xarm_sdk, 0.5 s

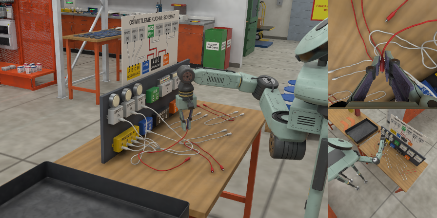R 680 -152 124, -3 -9 -100, 78 62 -8, 11. Base. Camera 118 1287 729, 40 -86 -32, -90 -44 3
arm.set_servo_cartesian([680.4, -151.6, 123.7, -175.5, 2.9, 128.6])
arm.set_gripper_position(75)
base.move(0.0, 0.0, 0.0)

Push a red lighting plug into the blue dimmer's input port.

arm.set_servo_cartesian([771.7, -215.0, 95.2, -178.7, 6.1, 168.7])
arm.set_gripper_position(0)
